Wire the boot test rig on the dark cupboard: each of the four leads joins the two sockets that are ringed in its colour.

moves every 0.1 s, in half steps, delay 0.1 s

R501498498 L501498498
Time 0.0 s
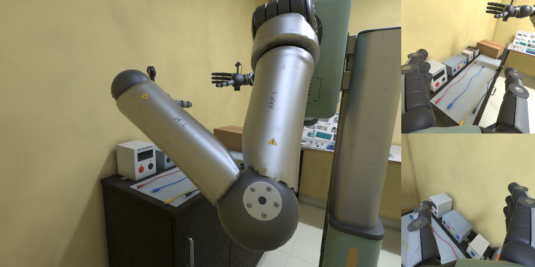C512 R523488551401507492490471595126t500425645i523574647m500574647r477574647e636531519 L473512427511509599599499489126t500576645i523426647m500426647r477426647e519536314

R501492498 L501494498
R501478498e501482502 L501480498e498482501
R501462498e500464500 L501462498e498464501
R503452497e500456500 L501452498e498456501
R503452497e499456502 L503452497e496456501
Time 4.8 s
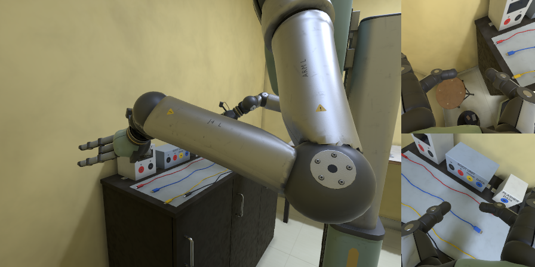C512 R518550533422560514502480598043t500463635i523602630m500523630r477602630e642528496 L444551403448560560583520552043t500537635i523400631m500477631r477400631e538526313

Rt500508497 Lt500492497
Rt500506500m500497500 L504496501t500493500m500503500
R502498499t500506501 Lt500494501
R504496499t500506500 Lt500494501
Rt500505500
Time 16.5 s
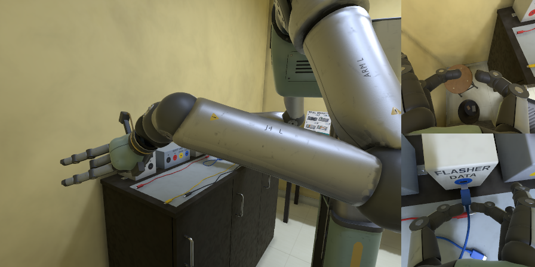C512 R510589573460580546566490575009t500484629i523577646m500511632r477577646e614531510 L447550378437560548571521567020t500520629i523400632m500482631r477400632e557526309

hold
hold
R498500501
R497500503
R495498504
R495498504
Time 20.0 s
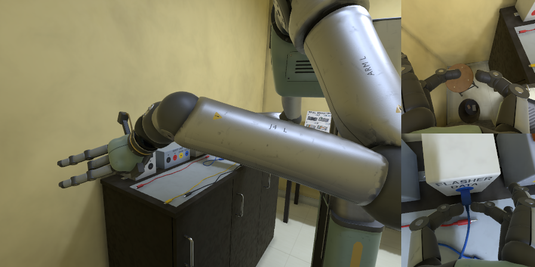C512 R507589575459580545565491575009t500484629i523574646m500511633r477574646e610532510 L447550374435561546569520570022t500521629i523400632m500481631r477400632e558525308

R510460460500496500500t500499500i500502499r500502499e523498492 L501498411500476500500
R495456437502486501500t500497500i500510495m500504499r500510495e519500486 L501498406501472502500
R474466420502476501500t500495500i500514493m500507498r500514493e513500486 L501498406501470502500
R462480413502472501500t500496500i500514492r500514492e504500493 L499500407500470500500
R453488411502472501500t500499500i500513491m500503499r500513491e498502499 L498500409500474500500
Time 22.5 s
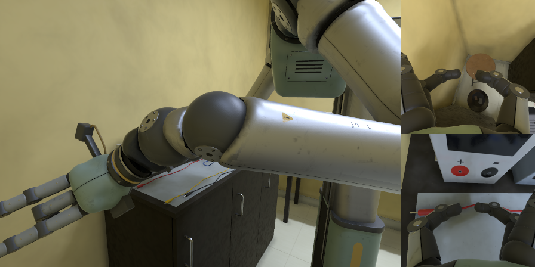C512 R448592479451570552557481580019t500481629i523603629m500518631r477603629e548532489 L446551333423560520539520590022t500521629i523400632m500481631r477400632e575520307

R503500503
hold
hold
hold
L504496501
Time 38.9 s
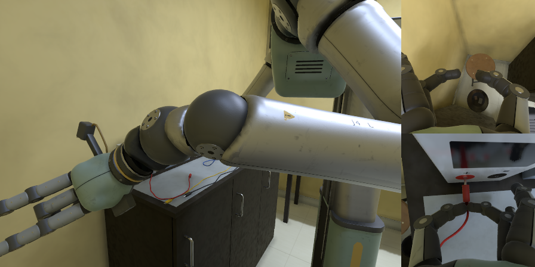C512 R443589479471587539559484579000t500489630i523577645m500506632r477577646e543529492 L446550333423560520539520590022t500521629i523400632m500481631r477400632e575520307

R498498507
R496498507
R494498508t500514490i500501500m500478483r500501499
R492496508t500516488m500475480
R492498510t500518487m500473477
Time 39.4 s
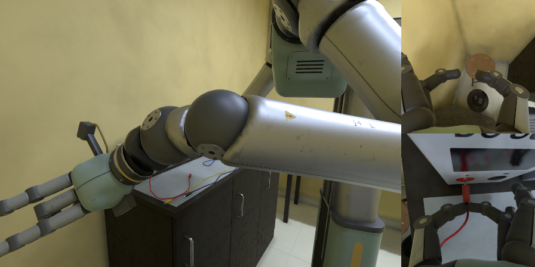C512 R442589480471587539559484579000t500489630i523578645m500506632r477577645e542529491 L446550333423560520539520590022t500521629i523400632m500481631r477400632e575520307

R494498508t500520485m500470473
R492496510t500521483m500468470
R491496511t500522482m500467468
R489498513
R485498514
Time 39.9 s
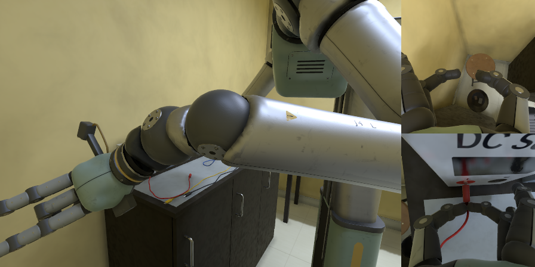C512 R441589480471587539558484580000t500489630i523578645m500506632r477578645e542528491 L446550332423560520539520590022t500521629i523400632m500481631r477400632e575520307

R485496514
R489496513
hold
hold
hold
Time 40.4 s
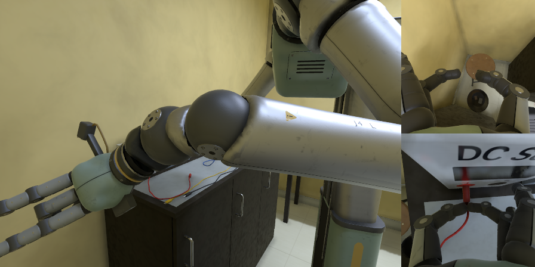C512 R440589481471587539558484580000t500489630i523578645m500506632r477578645e541528491 L446550333423560520539520590022t500521629i523400632m500481631r477400632e575520307

hold
R496500507
R499500504
R503500503
R505500503
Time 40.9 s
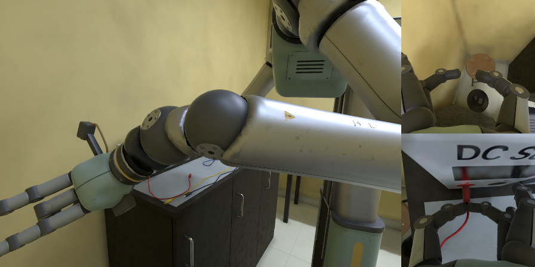C512 R440589481471587539558484580000t500489630i523578645m500506632r477578645e541528491 L446550333423560520539520590022t500521629i523400632m500481631r477400632e575520307

hold
hold
Rt500517487m500473478
Rt500506496m500489494
R502500501t500499500m500499500
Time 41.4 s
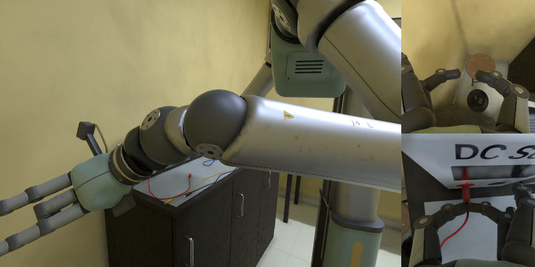C512 R441589481471587539559484579000t500489630i523578645m500505632r477578645e541528491 L446550333423560520539520590022t500521629i523400632m500481631r477400632e575520307

Rm500501500
Rt500499500
Rt500498500m500502500
Rt500496500i500502499m500504500r500502499
Rt500494499i500511494m500508499r500511495
Rt500492499i500514492m500510499r500514492
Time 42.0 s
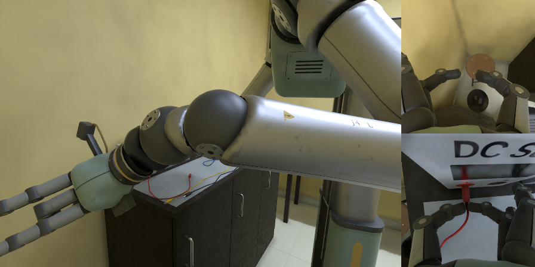C512 R441589481471587539559484579003t500487630i523578645m500507632r477578645e541528491 L446550333423560520539520590022t500521629i523400632m500481631r477400632e575520307

Rt500493499i500514492m500509499r500516490
Rt500496499i500511493r500514490
Rt500499500i500509493r500511492
Ri500508494
hold
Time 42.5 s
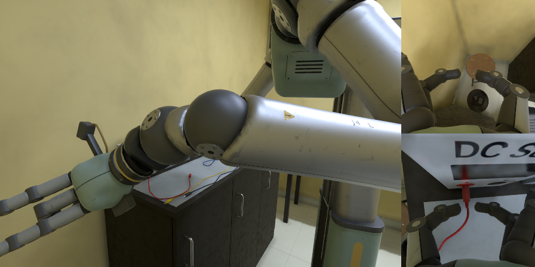C512 R441589481471587539559484579021t500480629i523597634m500518631r477599632e541528491 L446550333423560520539520590022t500521629i523400632m500481631r477400632e575520307

R506494500
R518476499501498502500r500501499
R534456501501496502500
R552444515502486506500
R565442532503476512500
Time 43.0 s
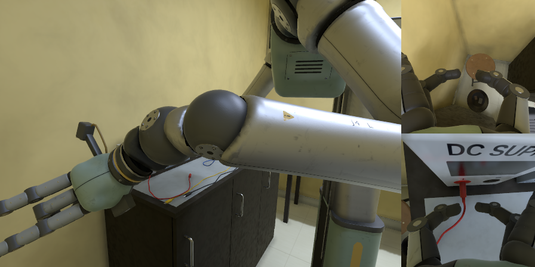C512 R444584481469587539558484580021t500480629i523602629m500518631r477602629e545529495 L446550333423560520539520590022t500521629i523400632m500481631r477400632e575520307

R568450544504472514500
R563458547504470514500
R556464547506470513500
R554468547506468515500
R552468546504468515500e611498534
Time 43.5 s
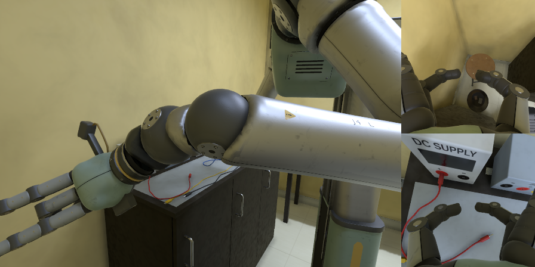C512 R460571491450581532537487592021t500480629i523602629m500518631r477603629e569531514 L446550333423560520539520590022t500521629i523400632m500481631r477400632e575520307

R551468544504470514500
R552468548506470513500
R552470548504470515500e603486507
R555468551504468515500e597466528
R558466553504468515500e588444549
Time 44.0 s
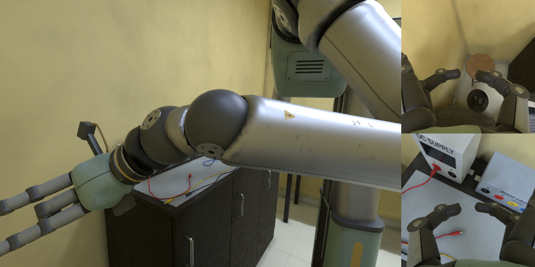C512 R474562504432571518511485598021t500480629i523602629m500518631r477603629e599530518 L446550333423560520539520590022t500521629i523400632m500481631r477400632e575520307

R561462558504470515500
R561460558504472514500
R555464551503478510500
R544470538502484508500
R525482522
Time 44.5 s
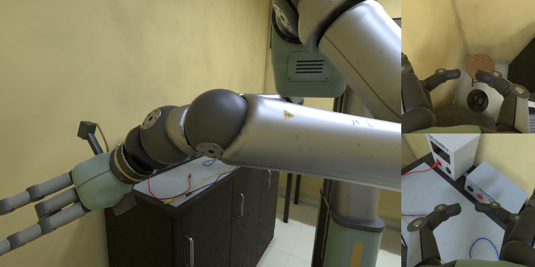C512 R490553518421562502487481597021t500480629i523602629m500518631r477603629e622510532 L446550333423560520539520590022t500521629i523400632m500481631r477400632e575520307

hold
R500498500
hold
R502498499
hold
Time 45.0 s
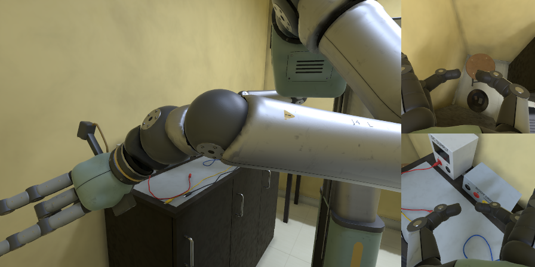C512 R493551521420560499484480597021t500480629i523602629m500518631r477603629e626505534 L446550333423560520539520590022t500521629i523400632m500481631r477400632e575520307

B500498499
B499493498
B497486496
B496478493
B495470490
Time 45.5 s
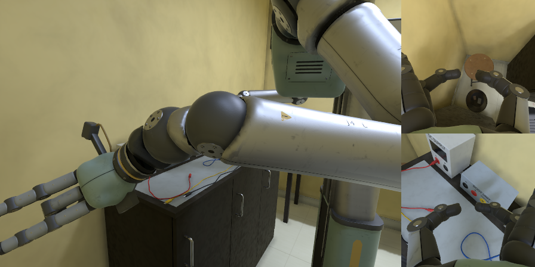C512 R495550524420560500485479597021t500480629i523602629m500518631r477603629e628505536 L447551337423560521540520589022t500521629i523400632m500481631r477400632e576520309

B493463488
B492457486
B491451484
B490446483
B489442481
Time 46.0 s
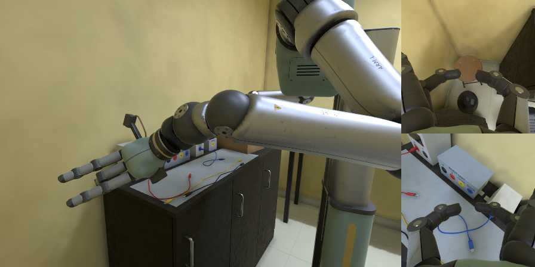C512 R513550549420560504490480597021t500480629i523602629m500518631r477603629e645505552 L455551365424560525545520587022t500521629i523400632m500481631r477400632e581520328

B488439480
B487434478
B487433478
B486431477
B486431478
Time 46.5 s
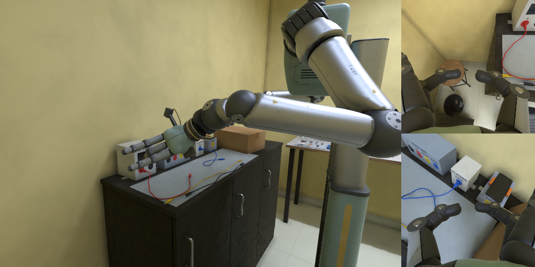C512 R543550586421560511498480598021t500480629i523602629m500518631r477603629e674505577 L470550406426560531552520583022t500521629i523400632m500481631r477400632e593520359

B487431478
B487431478
B487434478
B488438479
B489440480
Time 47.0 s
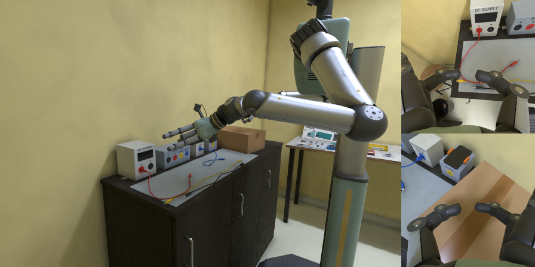C512 R577551622422560517506480598021t500480629i523602629m500518631r477603629e707505602 L490550449429560537558520579022t500521629i523400632m500481631r477400632e608520391

B490446482
B490450484
B492456486
B493461487
B494467489
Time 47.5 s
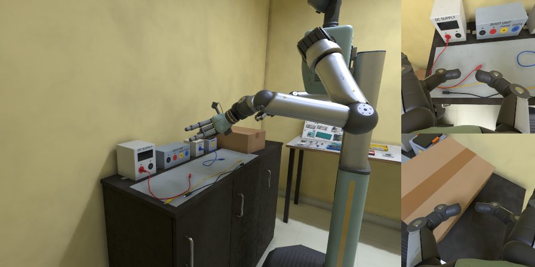C512 R605550646423560522512480597021t500480629i523602629m500518631r477603629e734505619 L507550479432560541563521575022t500521629i523400632m500481631r477400632e621520415

B495475492
B497482494
B499491497
hold
hold
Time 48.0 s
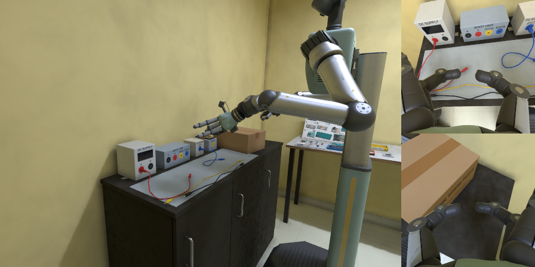C512 R616551655424560524514480597021t500480629i523602629m500518631r477603629e746505626 L514550491433560543565521573022t500521629i523400632m500481631r477400632e627520425

hold
hold
hold
L509506525498512501500t500501500m500499500
L512514542496526499500
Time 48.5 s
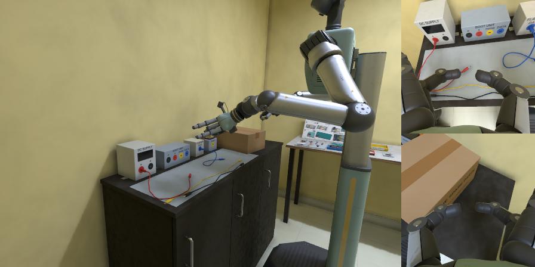C512 R615550654424560524514480597021t500480629i523602629m500518631r477603629e746505626 L513550490433560543566520573022t500521629i523400632m500481631r477400632e627520425

L507516542493532498500m500499500
L505514532491534496500t500501500
L506512529491536496500
L506510529490536494500
L505508528490534494500
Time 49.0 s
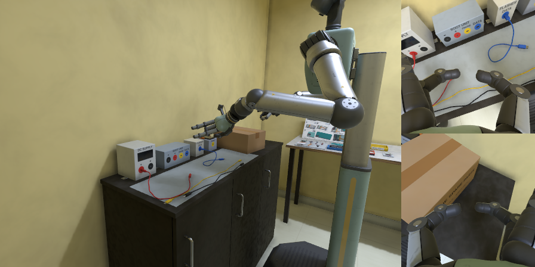C512 R615550654424560524514480597021t500480629i523602629m500518631r477603629e746505626 L515555501451566557585523547024t500522629i523400632m500480631r477400632e615517422

L507508527491536496500
L507508527491536498500
L505508528491534498500
L506510529491536498500
L505510528491536498500
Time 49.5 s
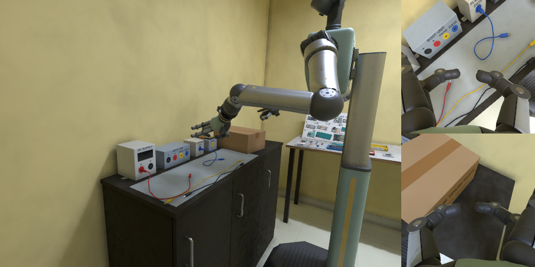C512 R615550654424560524514480597021t500480629i523602629m500518631r477603629e746505626 L517558509473572564596523515024t500522629i523400632m500480631r477400632e597510420

L507508527491536498500
L508508529492534500500
L506510529490534501500
L508510529490534501500
L506508531492536500500
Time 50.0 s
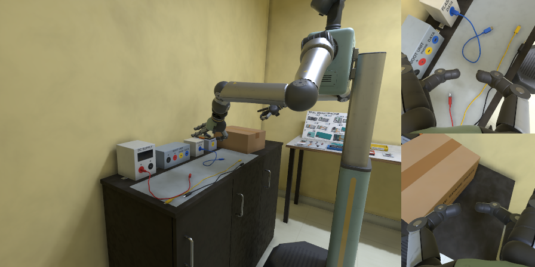C512 R615550654424560524514480597021t500480629i523602629m500518631r477603629e746505626 L519561518495578563595522480024t500522629i523400632m500480631r477400632e580503423

L508510531492536502500
L506510531492534502500e445488540
L509512535492534502500e444486544
L508512537492536502500e445488550
L511514539494536502500e449494557
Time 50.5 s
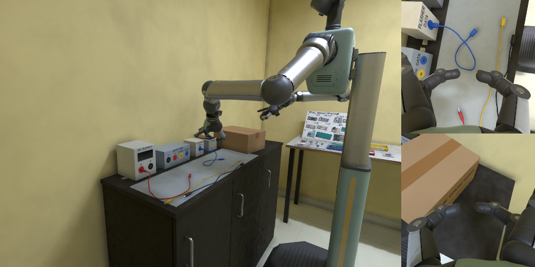C512 R615550654424560524514480597021t500480629i523602629m500518631r477603629e746505626 L521564527514582556583521448024t500522629i523400632m500480631r477400632e564499434

L511514541494536502500e452496561
L510514545494536502500e454494566
L512516551496536501500e454494575
L513520555498534501500e457492578
L517530564498536499500e455486593
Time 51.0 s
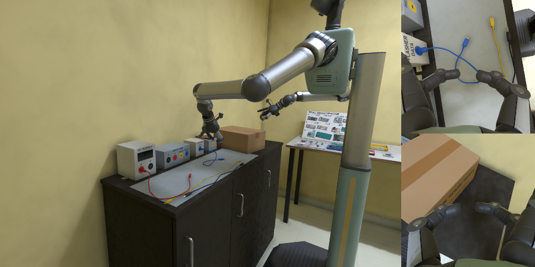C512 R615550654424560524514480597021t500480629i523602629m500518631r477603629e746505626 L525569539531584545560520422024t500522629i523400632m500480631r477400632e551497451

L516540568498534494500e457484609
L516560568502530491500e465488622
L516574558503522489500e477492627
L513576540500520492500e489492627
L505564517497518497500e500492614
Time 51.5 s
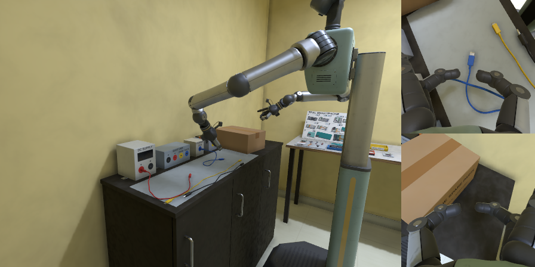C512 R615551654424560524514480597021t500480629i523602629m500518631r477603629e746505626 L529584556548580535538517409024t500522629i523400632m500480631r477400632e542494481

L501538504498510501500e502498570
hold
hold
hold
hold
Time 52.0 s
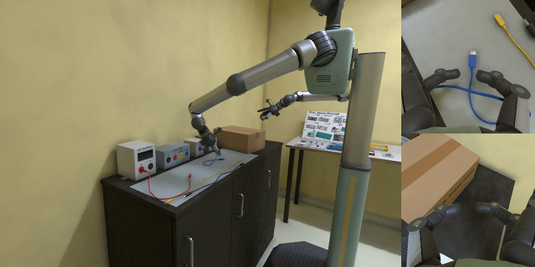C512 R615550654424560524514480597021t500480629i523602629m500518631r477603629e746505626 L529591558550581531532516407024t500522629i523400632m500480631r477400632e542493495

hold
L501500498
hold
hold
hold
L513516503498502501500
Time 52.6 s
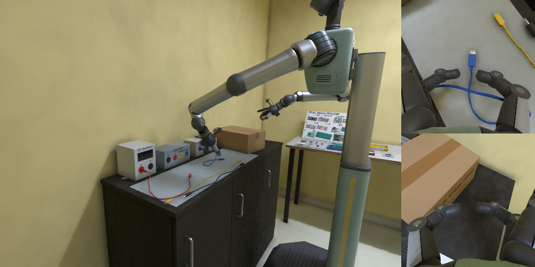C512 R615550654424560524514480597021t500480629i523602629m500518631r477603629e746505626 L529591557550581531532516407024t500522629i523400632m500480631r477400632e542493495

L522534506496504499500e511508539
L522542506495504497500e515512556
L509538504e519516563
L506530498498502501500r500496496
L503520497r500495496
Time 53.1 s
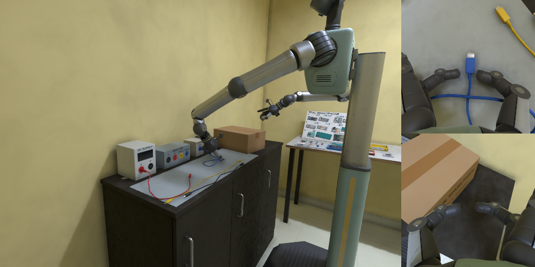C512 R615551654424560524514480597021t500480629i523602629m500518631r477603629e746505626 L532600559552581528530513405024t500522629i523400632m500480631r477400631e545496504

Lr500496496
hold
Lt500501502
Lt500502503r500498498
Li500497498m500501500r500499499
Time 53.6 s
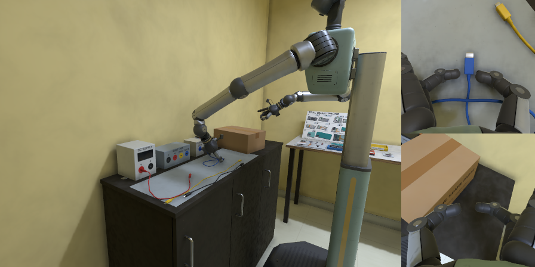C512 R615551654424560524514480597021t500480629i523602629m500518631r477603629e746505626 L532601559552581526530512405023t500521627i523400632m500480631r477397628e547497509

Lt500498502m500505500r500500501
Lt500497502
Lm500505500
L501506498t500497502m500505500
Lm500505500
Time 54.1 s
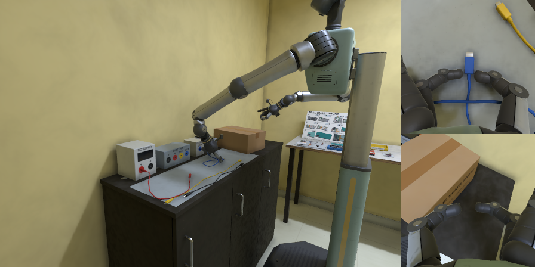C512 R615550654424560524514480597021t500480629i523602629m500518631r477603629e746505626 L532601559552581526530512405016t500519627i523398629m500485631r477397629e547497509

Lt500498502m500505500
Lt500497502m500501500
Lt500499500i500501501m500505497r500501500
Lt500498499i500504504m500507496r500502502
Li500506505r500503502
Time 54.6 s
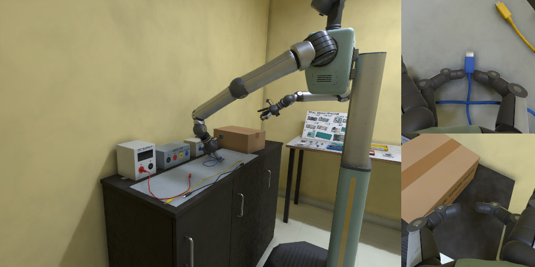C512 R615550654424560524514480597021t500480629i523602629m500518631r477603629e746505626 L532601559552581526529512405011t500517628i523398630m500488631r477400631e547497509

Lr500502502
Lt500497500i500504503m500507497r500502502
Lt500496500i500505504r500505504
Li500506504m500508496r500504503
Lt500495499m500509495r500504503
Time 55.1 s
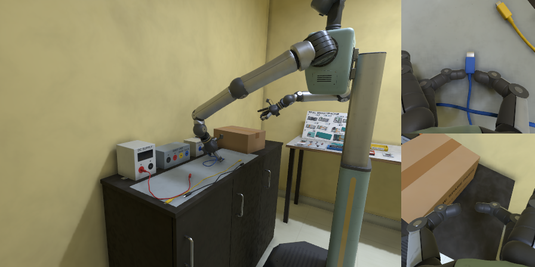C512 R615550654424560524514480597021t500480629i523602629m500518631r477603629e746505626 L532601559552581527530512405011t500518627i523406636m500489631r477403634e547497509

L505500495t500494499i500502501m500510495r500501501
L505492495t500493498m500511494
L505486495499498498500r500499499e486490473
L505478496499496498500t500492497m500513493
L505468496503488495500t500491496i500501500m500514492r500499499
